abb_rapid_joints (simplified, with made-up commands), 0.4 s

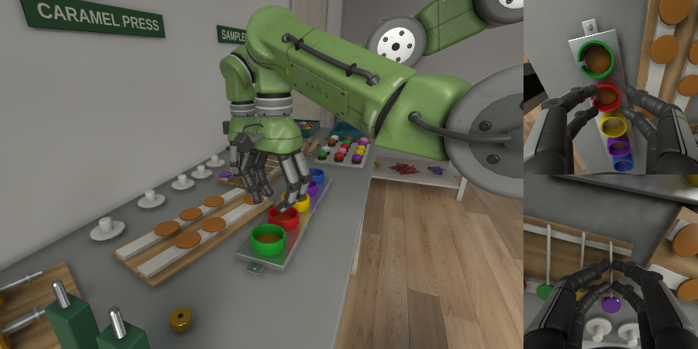R joints -14 28 24 39 144 111 50, 604 -67 32, 0 0 -100, -30 95 0, 1, tips 18 -8 147, 18 9 147, -18 8 147, -18 -9 147. L joints -18 -12 42 82 123 144 -45, 440 80 70, 0 0 -100, 99 -11 0, 37, tips 18 27 146, 18 -26 146, -18 -26 146, -18 26 146. Torso joints 753. Base. Camera 226 461 298, 49 -78 -39, -85 -52 -3
T_ROB_R: MoveAbsJ [-14.2,27.9,24.3,38.8,143.7,110.9,50.5], v10, fine, tool0;
T_ROB_R: g_MoveTo 0.9;
T_ROB_R: Set_thumb [18.5,-8.0,147.3];
T_ROB_R: Set_index [18.4,9.0,147.3];
T_ROB_R: Set_middle [-18.4,8.3,147.4];
T_ROB_R: Set_ring [-18.4,-8.6,147.3];
T_ROB_L: MoveAbsJ [-18.1,-12.3,41.7,81.7,123.1,143.9,-45.4], v10, fine, tool0;
T_ROB_L: g_MoveTo 37.1;
T_ROB_L: Set_thumb [18.4,26.8,145.9];
T_ROB_L: Set_index [18.4,-26.2,146.1];
T_ROB_L: Set_middle [-18.4,-26.2,146.3];
T_ROB_L: Set_ring [-18.4,26.0,146.3];
Set_torso [752.6];
Set_base [0.0,0.0,0.0];

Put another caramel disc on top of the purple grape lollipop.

T_ROB_R: MoveAbsJ [-14.9,13.0,40.1,48.8,134.6,127.2,43.5], v200, fine, tool0;
T_ROB_R: g_MoveTo 0.0;
T_ROB_R: Set_thumb [18.5,-4.0,145.4];
T_ROB_R: Set_index [18.4,3.1,144.4];
T_ROB_R: Set_middle [-18.4,2.6,144.4];
T_ROB_R: Set_ring [-18.4,-2.8,144.5];
T_ROB_L: MoveAbsJ [-5.5,-2.4,40.8,71.4,125.0,141.4,-56.0], v300, fine, tool0;
T_ROB_L: g_MoveTo 41.4;
T_ROB_L: Set_thumb [18.4,28.6,145.9];
T_ROB_L: Set_index [18.4,-29.1,146.2];
T_ROB_L: Set_middle [-18.4,-29.1,146.3];
T_ROB_L: Set_ring [-18.4,28.9,146.3];
